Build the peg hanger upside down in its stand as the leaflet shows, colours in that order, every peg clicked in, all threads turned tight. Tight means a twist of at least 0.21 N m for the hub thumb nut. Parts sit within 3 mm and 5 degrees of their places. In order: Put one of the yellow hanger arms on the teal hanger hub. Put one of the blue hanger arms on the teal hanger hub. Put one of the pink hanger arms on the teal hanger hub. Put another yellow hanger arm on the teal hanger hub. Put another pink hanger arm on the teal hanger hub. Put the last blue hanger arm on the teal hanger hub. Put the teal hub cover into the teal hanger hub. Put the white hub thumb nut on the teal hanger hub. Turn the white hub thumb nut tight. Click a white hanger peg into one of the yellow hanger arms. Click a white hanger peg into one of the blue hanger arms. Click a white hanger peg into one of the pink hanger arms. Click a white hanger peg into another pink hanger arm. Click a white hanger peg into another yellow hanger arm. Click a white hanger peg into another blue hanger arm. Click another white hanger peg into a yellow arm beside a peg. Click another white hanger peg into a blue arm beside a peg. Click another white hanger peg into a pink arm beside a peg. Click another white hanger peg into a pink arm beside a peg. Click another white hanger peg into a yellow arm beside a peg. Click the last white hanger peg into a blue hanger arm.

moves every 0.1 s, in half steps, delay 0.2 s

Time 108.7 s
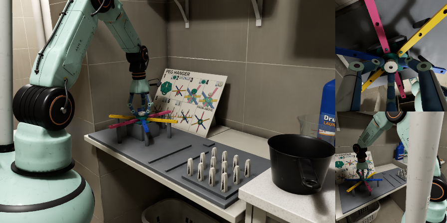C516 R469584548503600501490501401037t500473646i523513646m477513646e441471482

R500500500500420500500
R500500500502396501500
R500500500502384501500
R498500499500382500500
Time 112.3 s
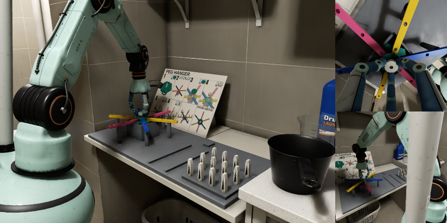C516 R469584548504600500448501415027t500479648i518510648m481511648e441471483

Rt500503498i497499498m503498498
R500498500500504500500
R500498500500512500500
R500500500500538500500i497498499
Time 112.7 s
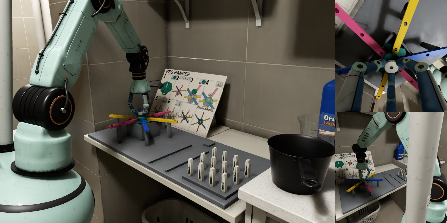C516 R469584548503600499447501415027t500479646i519511646m481511646e441471483

R500500500500568500500
R500500500500592500500
R501498498500606500500
R501498498500614500500t500504499i494499498m503497499
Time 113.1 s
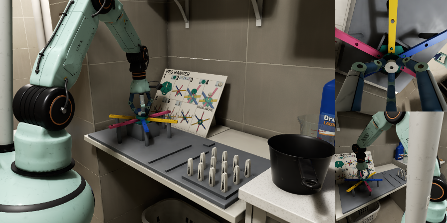C516 R469585548503600498415501448027t500479646i519510646m481512646e442472483

R500500500498614499500m504496499
R500500500498614499500i493498498
R500500500500616500500m504496498
R501500498500616500500i494498498
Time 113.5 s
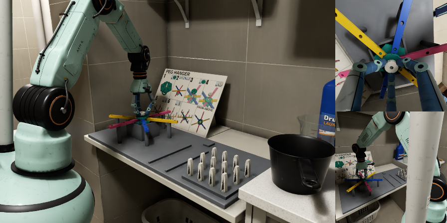C516 R469584548501600496405502531027t500479646i519510646m481511646e442472484

R501500498500616500500t500504498
R500500500498614499500
R500498500500614500500
R500500500500614500500
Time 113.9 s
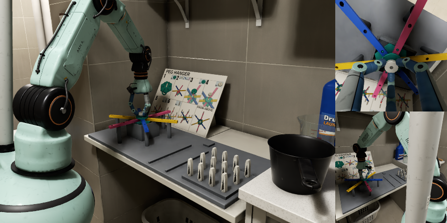C516 R469585548498600497462502593027t500479646i518510646m481511646e443472484

R498500499500616500500
R498500499500614500500
R500498500500614500500
R500498500500614500500
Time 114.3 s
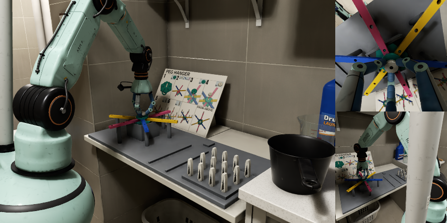C516 R469585548497600500546501589027t500479646i518510646m481511646e443472483

R500500500500616500500
R498500499500616500500
R498500499500616500500
R500500500500614500500
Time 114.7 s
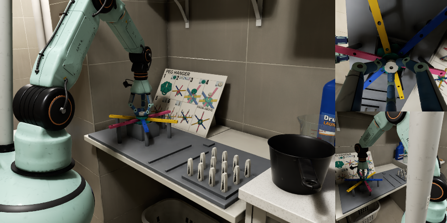C516 R469585548498600503598501522027t500479646i518510646m481511646e442471482

R500500500500616500500
R500498500500614500500
R499498502500616500500
R499500502500616500500
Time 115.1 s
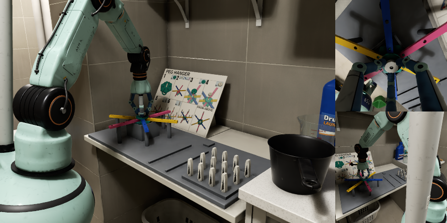C516 R469585548501600504580502441027t500479646i518510646m481511646e442470481

R500500500500612500500
R500500500500600500500
R500500500500582500500
R500500500500548500500
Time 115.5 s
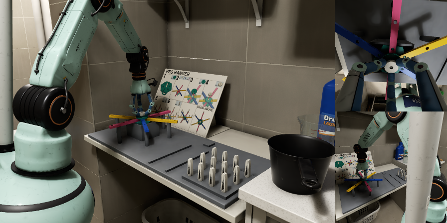C516 R469585548503600502511502401027t500479646i518510646m481511646e441471482

Rt500503499i495499498m503496499
Rt500502499i496499498m502497499
hold
Rt500502500i497499499m502498499
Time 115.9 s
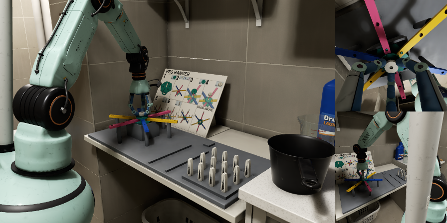C516 R469585548503600502490502401027t500478646i518510646m480511646e441471482

Rt500501500i499500500m501499500
Rt500499500i501501500m499501500
Rt500497500i503502500m497502500
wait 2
Rt500498500i502501500
hold
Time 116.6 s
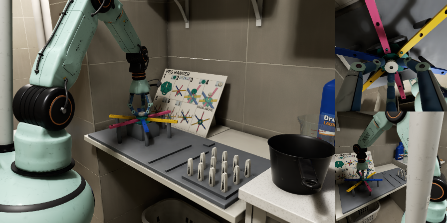C516 R469585548503600502490502401035t500475647i522512646m478512646e441471482

Ri501501500
hold
R500500500500496500500
R500500500500476500500
R500500500500450500500
R498500499500420500500
R498498499500396500500
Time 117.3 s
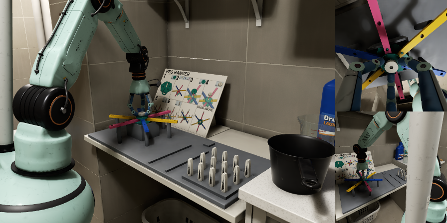C516 R469585548503600502503502400036t500474646i523513646m478513646e441471482

R500498500500386500500
R501500498500382500500
R501500498500382500500
R501500498500382500500
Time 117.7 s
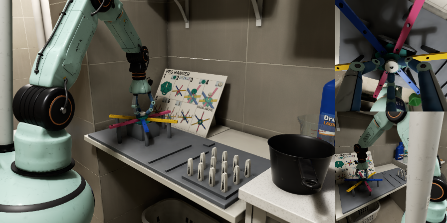C516 R469584548501600503572501430036t500474646i523513646m477513646e442470481

R500500500499384502500
R500500500499384502500
R503500499502382501500
R501500498502382501500
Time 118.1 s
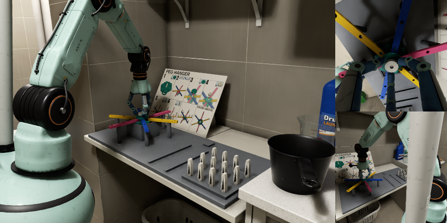C516 R469584548498600503599502511036t500474646i523513646m477513646e442471482

R500500500500382500500
R500500500500382500500
R502500501500382500500
R502500501500382500500
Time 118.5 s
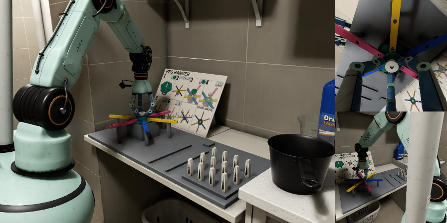C516 R469585548496600500554502584036t500474646i523513646m477513646e443472483

R500500500500382500500
R500500500500382500500
R500500500500384500500
R500500500500384500500
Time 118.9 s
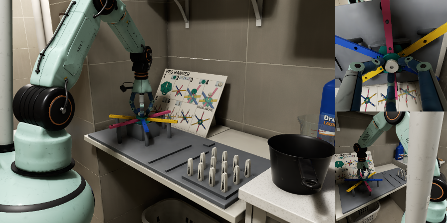C516 R469584547497600498468502595036t500474646i523513646m477513646e443472484

R500500500500382500500
R499500502500382500500
R499500502500382500500
R500500500500382500500
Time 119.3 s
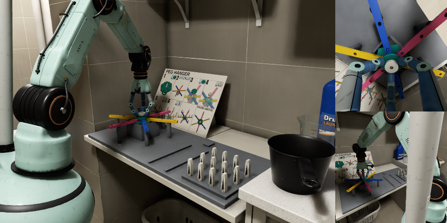C516 R469584547500600496407502536036t500474646i523513646m477513646e442472484

R500500500500384500500
R500498500502386501500
R500498500502398501500
R500500500500416500500
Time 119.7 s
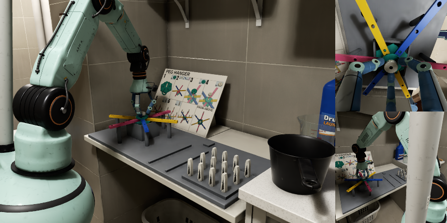C516 R469584548503600498419502442036t500474646i523513646m477513646e441471483

R500500500500450500500
hold
R500500500
hold
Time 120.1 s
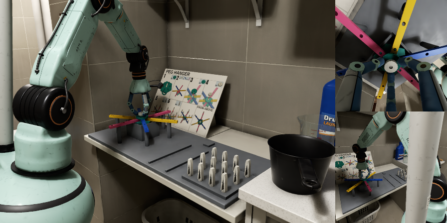C516 R469584548504600500448502415036t500474646i523513646m477513646e441471482

Rt500506500i495497500m504498500
Rt500511500i490494500m509495500
Rm509495500
Rt500500499i498499499m502499499
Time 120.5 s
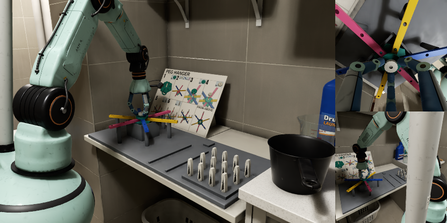C516 R469584548504600500448502415029t500479647i519511647m480511646e441471483

Rt500502497i496498496m505497496
R500502500500504500500
R500500500500512500500
R500500500500538500500m504497498
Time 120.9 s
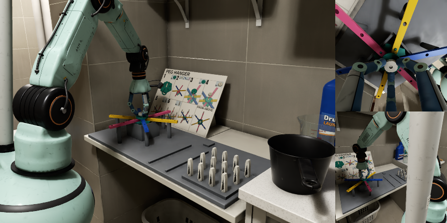C516 R469584548503600500447502415027t500479646i518510646m481511646e441471483

R500500500500566500500
R502500501500590500500
R502498501498606499500
R501498498498616499500
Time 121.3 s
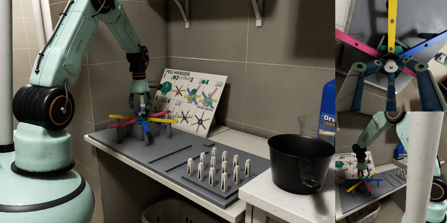C516 R469585548503600498410502457027t500479646i519510645m481512646e442471483

R500500500500614500500
R501500498500614500500m503496499
R501500498498614499500
R501500498498616499500m503495498
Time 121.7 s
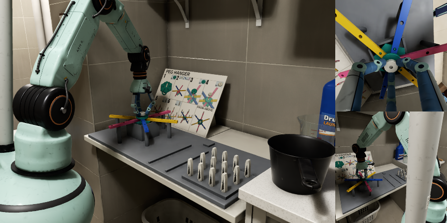C516 R469584548501600497405502530027t500479646i519510645m481512646e442472484

R501500498500616500500m504495498
R501500498500616500500
R501500498500614500500
R501500498500616500500
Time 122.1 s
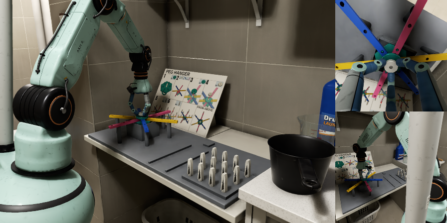C516 R469584548498600497462502592027t500479646i518511645m480511646e443472484

R499500497500616500500
R499500497500614500500
R498500499500616500500
R498500499499616502500i496498499
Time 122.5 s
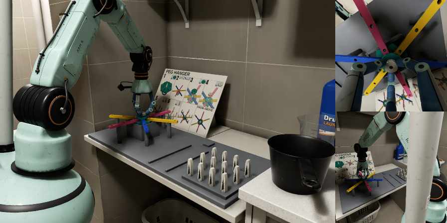C516 R469585548497600500545501589027t500479646i519511645m481511646e443472483

R498500499499616502500
R498500499500614500500
R498500499500614500500
R498500499500616500500
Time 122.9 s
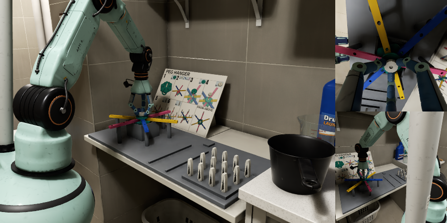C516 R469585548498600503597502523027t500479646i519511646m481511646e443471482

R498500499498616499500m503495498
R497500501498614499500
R499500502500614500500
R500500500500616500500
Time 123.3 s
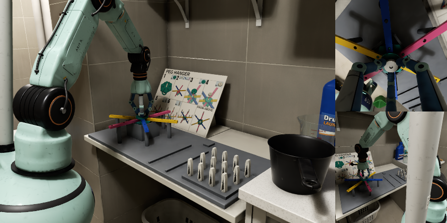C516 R469585548501600503580501440027t500479646i519510646m481511646e442470481

R500500500500614500500
R500500500500600500500
R500500500500580500500
R499500502498548499500
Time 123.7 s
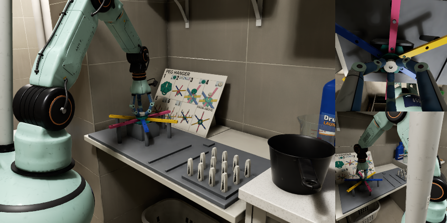C516 R469585548503600502510502401027t500478646i518510646m480510646e441470482

hold
hold
hold
Rt500502499i499499499m502498499
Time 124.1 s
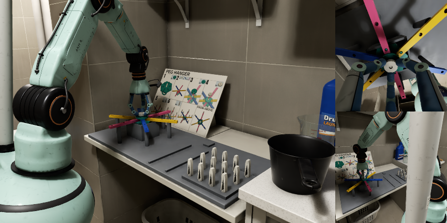C516 R469585548503600501489501401029t500478646i519511646m480511646e441471482

Rt500501500i500499500m501500500
Rt500498500i502501500m498501500
Rt500497500i502501500m497501500
Rt500497500i502501500
hold
Rt500498500i502501500
Ri502502500m500501500
R501500498500486500500m500501501
R500500500500464500500i502501501
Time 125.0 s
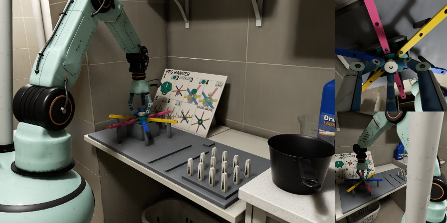C516 R469585548503600501489501401035t500474646i522512646m477512646e441471482

R500500500502436501500t500499501m499501501
R500500500502406501500
R500500500500390500500
R498500499500384500500
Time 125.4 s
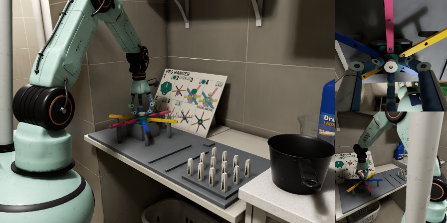C516 R469585548502600503535502406038t500473647i524513647m477513647e441470482

R499500497502382501500
R501500498502382501500
R501500498500382500500
R500500500500382500500
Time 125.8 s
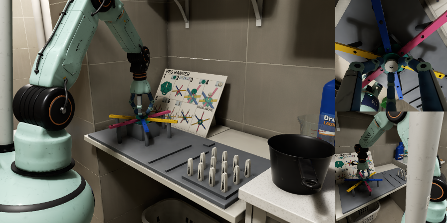C516 R469585548499600504595502468038t500473647i524513647m477513647e442470481

R502500501500382500500
R502500501500382500500
R500500500500384500500
R500500500500382500500
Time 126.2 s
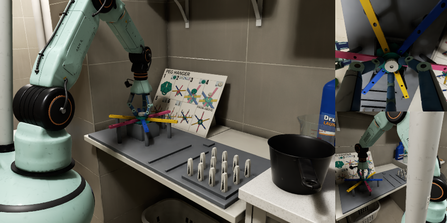C516 R469585548497600502585501553038t500473647i524513647m477513647e443471482

R500500500500384500500
R500500500500382500500
R502500501500382500500
R502500501500382500500
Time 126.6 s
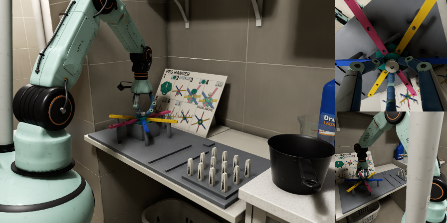C516 R469585547497600499513501599038t500473647i524513647m477513647e443472483

R500500500500382500500
R500500500500382500500
R499500502500384500500
R499500502500384500500
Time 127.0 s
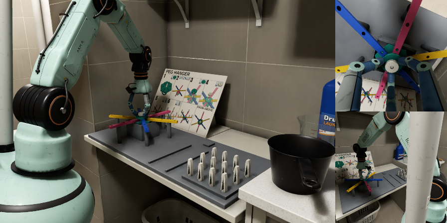C516 R469585548499600497431502572038t500473647i524513647m477513647e443472484

R500500500500382500500
R500500500500380500500
R500500500500382500500
R499500502500384500500
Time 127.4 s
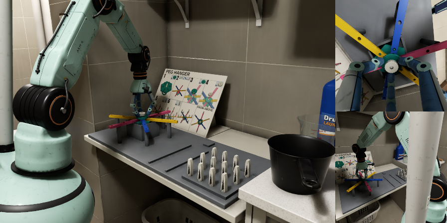C516 R469585548502600497400502492038t500473647i524513647m477513647e442472484

R499500502500390500500
R500500500500402500500
R498500499502434501500
R500500500502470501500
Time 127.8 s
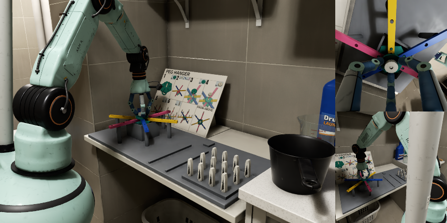C516 R469585548504600499437501422038t500473647i524513647m477513647e441471483

hold
R500500500
hold
Rt500513500i489494500m511494500
Rt500504498i495498498m505498498
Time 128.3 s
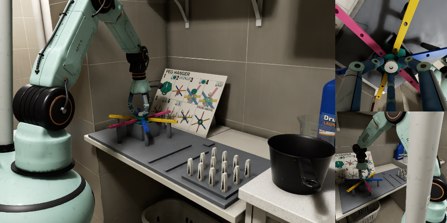C516 R469585548503600500448502415038t500473647i524513647m477513647e441471483

Rt500505500i496498500m504498500
Rt500503499i498499499m503498499
Rt500508498i493496498m508495497
Rt500508497i491495496m510494496
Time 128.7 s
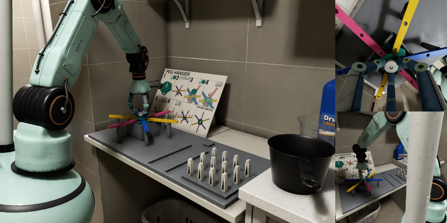C516 R469585548503600500448502415027t500479647i519511647m481511647e441471483

R500500500500502500500t500508497i492495497
R500500500500506500500
R500500500500524500500
R500500500498552499500
R500500500498578499500
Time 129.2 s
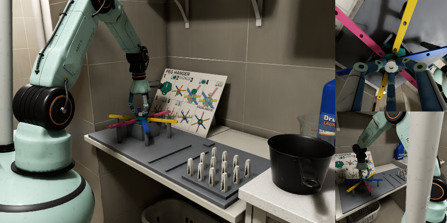C516 R469585548503600500441502420026t500480647i519510647m482511647e441471483

R501500498500598500500i491497496m508493496
R501500498500608500500t500506498i492498497m507493497
R501500498500612500500t500507497i491498496m507493496
R500500500500614500500
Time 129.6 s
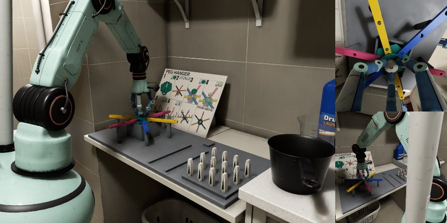C516 R469585548502600497403502476026t500480647i518510647m482511647e442472484

R500500500498614499500i492497497m508494496
R500500500498612499500
R500500500500612500500
R500500500500612500500
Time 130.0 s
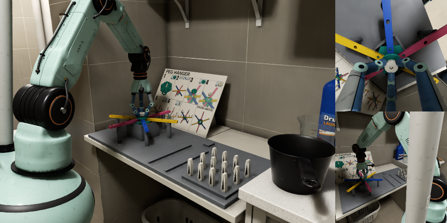C516 R469585548500600496418502557026t500480647i518510647m481511647e442473484

R501500498500614500500
R500500500500614500500
R498500499500614500500
R499500497500614500500t500505499i492500498m505493498
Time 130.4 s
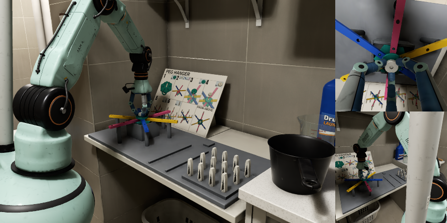C516 R469585548497600498488502599026t500480647i519509647m482512647e443472484

R500500500500612500500i492502498
R500500500500606500500i490502498m504489497
R500500500500592500500t500506498i490502497m504488496
R498500499499566502500t500507497i491499497m504487496
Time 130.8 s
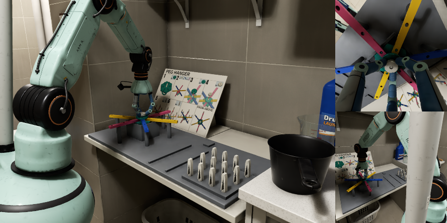C516 R469585548497600501565501576026t500479647i518510647m484515647e443472483

R497500501500532500500i489499496
hold
R500500500500500500500
hold
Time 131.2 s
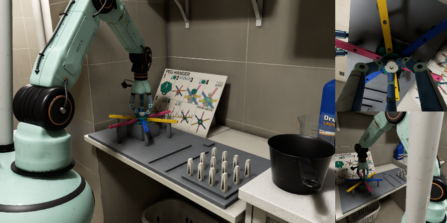C516 R469585548497600502584501554025t500481647i519510647m481511647e443471482

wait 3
R500500500500504500500
R500500500500510500500t500511495i483497492m513487492
R500500500500520500500t500518491i475492486m522483486
R500500500500528500500t500521489i471490483m525480482
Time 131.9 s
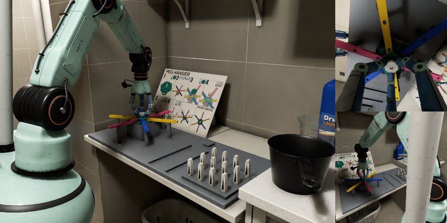C516 R469585548497600502586502551025t500481647i518509647m481511647e443471482

R500500500500532500500i471492483
R500498500500532500500t500519490
R500498500500532500500i470494484m523479483
R500498500500532500500m523478483
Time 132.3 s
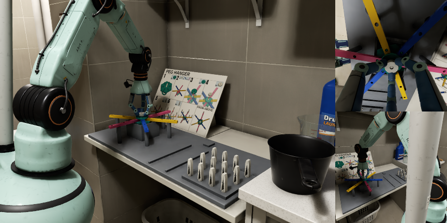C516 R469585548498600502595502532023t500482646i519507646m483512647e443471482

R500498500500526500500
R501498498500516500500i469495483
R501498498500512500500
R500498500500512500500i468497483m522476483
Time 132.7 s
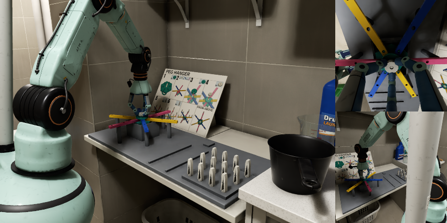C516 R469585548498600503599501515023t500482646i519507646m483513647e442471482

R500498500502512501500
R500500500500498500500
hold
Ri468498483
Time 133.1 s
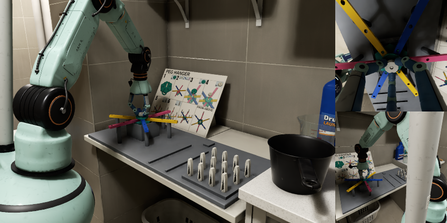C516 R469585548498600503599501511023t500482646i518507646m483513647e442471482

Rm522475482
hold
R501500498t500513494i477494489m517482489
Rt500504499i493500498m505494498
Rt500499500i501501500m499501500
Rt500497500i502502500m497502500
Rt500494500i503504500m495502500
R500500500t500485499i511510499m487505499
Rt500487500i512511500m490504500
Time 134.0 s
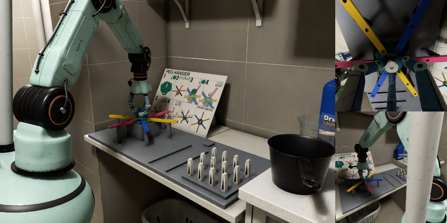C516 R469585548498600503599501512029t500479647i521508647m481514647e442471482

Ri507507500m493502500
Rt500498500i502502500m498500500
hold
Ri499499500
